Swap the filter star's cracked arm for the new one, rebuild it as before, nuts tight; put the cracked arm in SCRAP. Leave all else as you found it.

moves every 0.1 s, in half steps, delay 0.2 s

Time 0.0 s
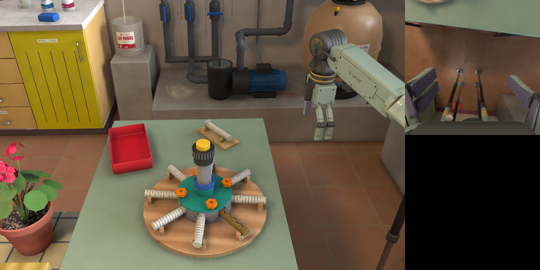C534 R577651482500600500491500600120e621616408

hold
R500494500
R500480500e500482500
R500466500e500464500
R500460500e500456500
R500468500e500464500
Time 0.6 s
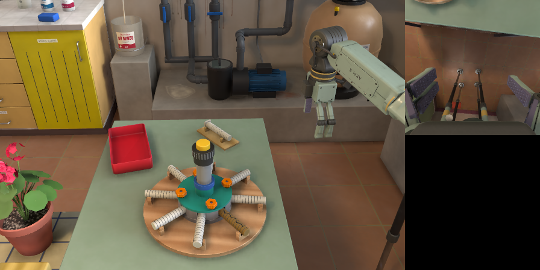C534 R577648482500600500491500600120e621614408

R500480500e500478500
hold
hold
hold
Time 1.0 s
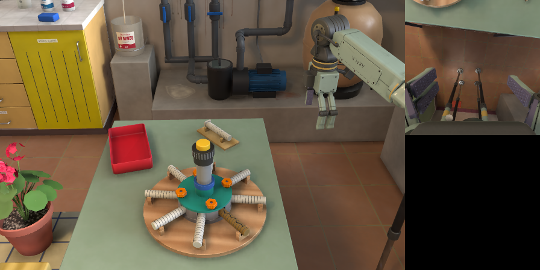C534 R577642482500600500491500600120e622607408

hold
B501500500
B508501497
B521503491
B536504485
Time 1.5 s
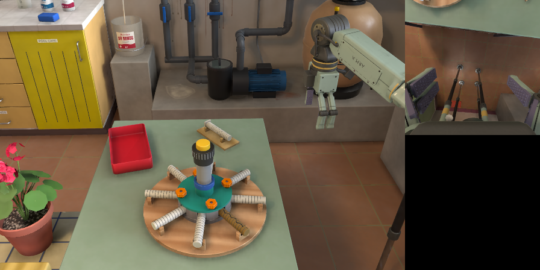C534 R577642482500600500491500600120e621607408

B547505481
B555506478
B558506477
B558506477
